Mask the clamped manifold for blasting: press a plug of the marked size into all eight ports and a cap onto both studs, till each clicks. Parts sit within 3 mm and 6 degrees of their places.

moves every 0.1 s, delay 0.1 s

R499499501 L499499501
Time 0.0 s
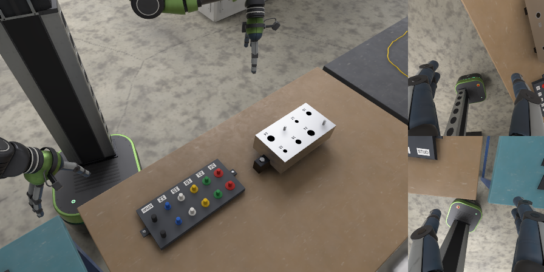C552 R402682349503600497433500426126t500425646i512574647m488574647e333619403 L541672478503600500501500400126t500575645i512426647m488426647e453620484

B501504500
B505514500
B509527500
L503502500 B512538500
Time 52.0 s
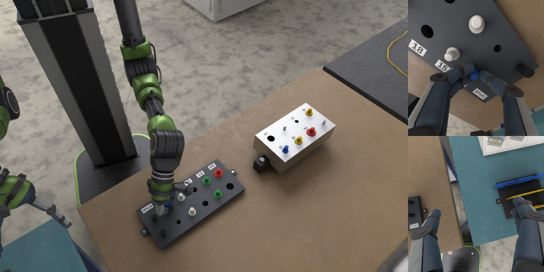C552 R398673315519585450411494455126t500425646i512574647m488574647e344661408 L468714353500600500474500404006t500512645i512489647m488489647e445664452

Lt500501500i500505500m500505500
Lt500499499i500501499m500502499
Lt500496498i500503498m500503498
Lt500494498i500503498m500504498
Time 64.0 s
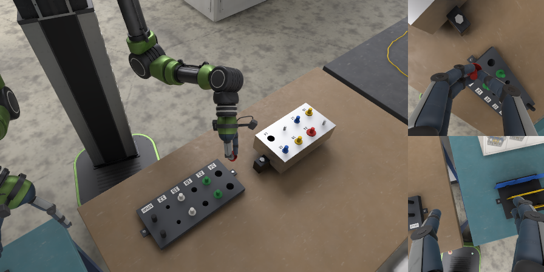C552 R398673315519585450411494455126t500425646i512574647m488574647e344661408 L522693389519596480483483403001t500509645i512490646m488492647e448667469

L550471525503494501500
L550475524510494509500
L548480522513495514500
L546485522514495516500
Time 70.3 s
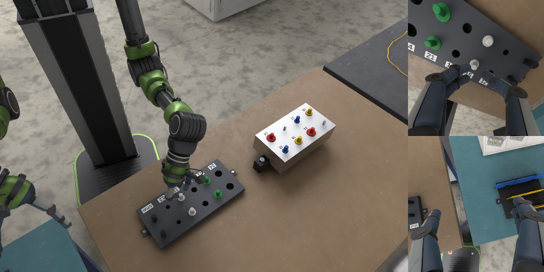C552 R398673315519585450411494455126t500425646i512574647m488574647e344661408 L478705361500600500450500413019t500519645i512483647m488482646e449664453

hold
L500511500
L500522500t500498501i500502500m500503501
L500527501t500498499i500502499m500501500
L500523501t500498500i500502500m500502500
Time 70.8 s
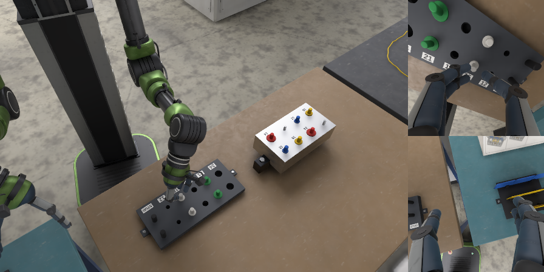C552 R398673315519585450411494455126t500425646i512574647m488574647e344661408 L478709360500600500450500413017t500518646i512483647m488483647e449664453

L500514501t500497499i500502499m500502499
L499507501t500495499i500504499m500504499
Lt500499500i500501500m500501500
Lt500498499i500502499m500502499
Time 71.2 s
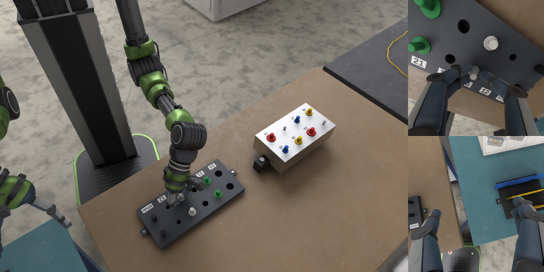C552 R398673315519585450411494455126t500425646i512574647m488574647e344661408 L478714361500600500450500413011t500514644i512486646m488486646e448664453

Lt500498501i500503501m500503501
hold
L500499501t500498501m500503501
Lt500496500i500505500m500505500
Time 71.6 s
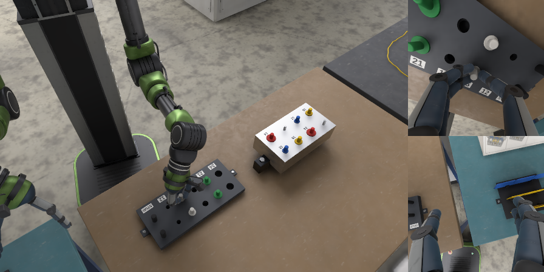C552 R398673315519585450411494455126t500425646i512574647m488574647e344661408 L478714361500600500450500413006t500512645i512489647m488489647e448664454

Lt500495500i500505500m500505500
Lt500501500i500501500m500503500
Lt500497499i500502499m500502499
Lt500495497i500504498m500504498
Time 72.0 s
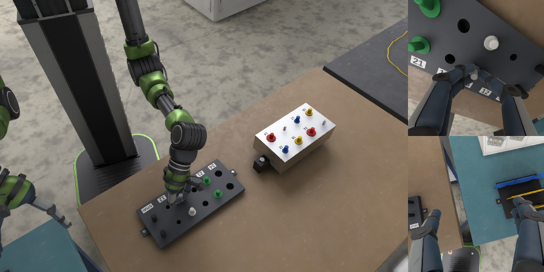C552 R398673315519585450411494455126t500425646i512574647m488574647e344661408 L478714361500600500450500413004t500511646i512490647m488491647e448664454

hold
Lt500494497i500505498m500505498
Lt500495498
hold
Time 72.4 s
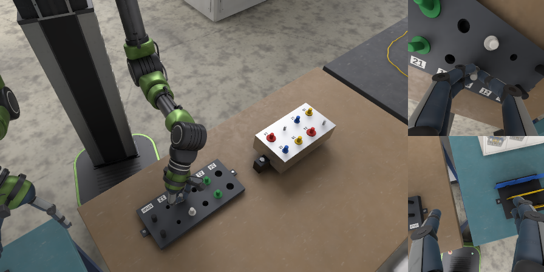C552 R398673315519585450411494455126t500425646i512574647m488574647e344661408 L478714361500600500450500413002t500510645i512491646m488491647e448664454

hold
L501486503499501499500
L504474507498502497500
L514466520496504493500
L525468534494506488500
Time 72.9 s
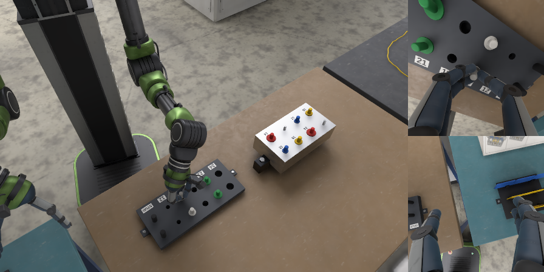C552 R398673315519585450411494455126t500425646i512574647m488574647e344661408 L479710362502600498449500414001t500510645i512492646m488491647e448665455

L535474546492508484500
L540481551491509482500
L541486552491510481500
L539490551490510480500
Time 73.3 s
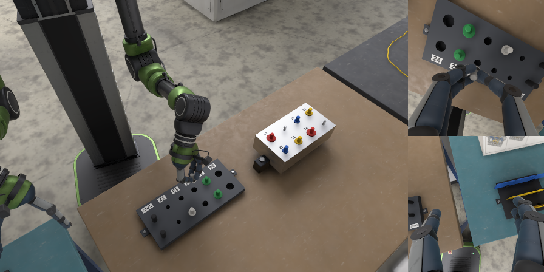C552 R398673315519585450411494455126t500425646i512574647m488574647e344661408 L491702375518598488442501419001t500510645i512492646m488491647e443668468

L538494549490510479500
L536496547490510479500
L535497545490510479500
L535498544490510479500
